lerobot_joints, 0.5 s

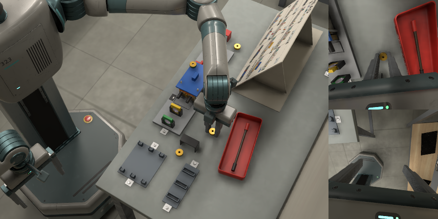R joints 96 50 -80 133 -77 98 -96, 436 -222 1024, 0 0 -100, 0 -100 0, 128. L joints 85 47 -87 94 86 -89 -32, 643 309 896, 0 0 -100, 98 21 0, 23. Torso joints 677. Base. Camera 1054 -259 2198, -39 34 -86, 72 69 -5
{"right_j1.pos": 96.5, "right_j2.pos": 50.3, "right_j3.pos": -80.1, "right_j4.pos": 133.1, "right_j5.pos": -76.9, "right_j6.pos": 97.9, "right_j7.pos": -95.9, "right_grip.pos": 100, "left_j1.pos": 84.6, "left_j2.pos": 47.2, "left_j3.pos": -87.1, "left_j4.pos": 93.8, "left_j5.pos": 86.3, "left_j6.pos": -89.1, "left_j7.pos": -31.6, "left_grip.pos": 18, "t1.pos": 676.6, "forward.pos": 0.0, "left.pos": 0.0, "turn_left.pos": 0.0}

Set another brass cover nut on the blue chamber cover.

{"right_j1.pos": 96.8, "right_j2.pos": 50.3, "right_j3.pos": -80.3, "right_j4.pos": 133.1, "right_j5.pos": -76.7, "right_j6.pos": 97.9, "right_j7.pos": -95.9, "right_grip.pos": 100, "left_j1.pos": 90.9, "left_j2.pos": 51.2, "left_j3.pos": -85.8, "left_j4.pos": 99.3, "left_j5.pos": 91.4, "left_j6.pos": -94.5, "left_j7.pos": 5.4, "left_grip.pos": 10, "t1.pos": 675.7, "forward.pos": -0.1, "left.pos": 0.1, "turn_left.pos": 0.0}
